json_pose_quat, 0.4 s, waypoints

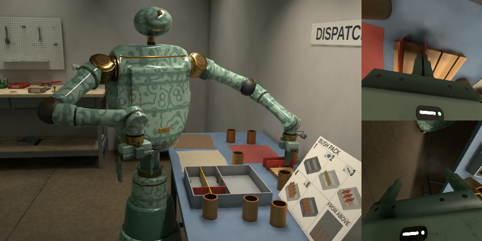R 352 -238 156, 0 0 -100, 0 100 0, 110. L 375 576 45, 0 0 -100, 90 -43 0, 2. Base. Camera 1352 -695 634, -81 53 -24, 54 84 1
{"right": {"position": [0.352, -0.238, 0.156], "rotation": [0.001, 0.000, 1.000, 0.000], "gripper": 0.110}, "left": {"position": [0.375, 0.576, 0.045], "rotation": [0.001, 0.847, 0.532, -0.001], "gripper": 0.002}, "base": [0.000, 0.000, 0.000]}

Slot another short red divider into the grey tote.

{"right": {"position": [0.352, -0.239, 0.156]}, "left": {"position": [0.376, 0.576, 0.059], "gripper": 0.000}}
